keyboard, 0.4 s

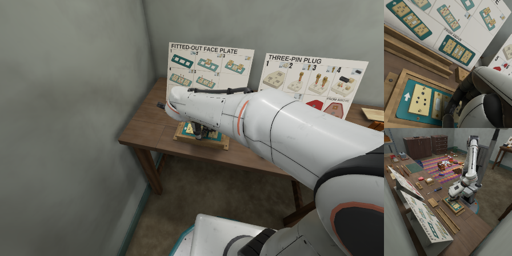R 54 563 453, 8 99 -9, 57 3 82, 0, tips 23 56 154, 26 75 157, 9 62 98, -14 58 87, -30 56 79. Base. Camera 606, 0 75 66, 100 0 0

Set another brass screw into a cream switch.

> d2 f3 s1
